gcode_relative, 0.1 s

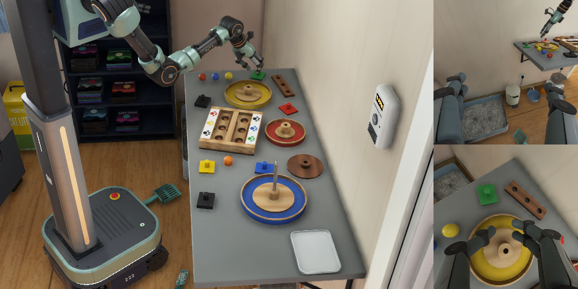R 643 -266 104, 47 -6 -88, 30 -93 22, 26, tips 0 -25 145, 12 18 146, -12 18 146. L 516 336 138, 61 -72 -34, -78 -62 -8, 126, tips 0 75 145, 12 -74 147, -12 -74 147. Base. Camera -654 -1602 1213, 50 60 -63, 77 -64 0

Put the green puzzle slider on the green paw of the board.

T1 G91 G1 X14.1 Y10.8 Z-2.4 A2.3 B-0.3 C-3.5 S19.9
T1 M100 (thumb) 0.0 2.7 -1.5
T1 M100 (index) 0.0 -1.4 -0.5
T1 M100 (middle) 0.0 -2.2 -0.5
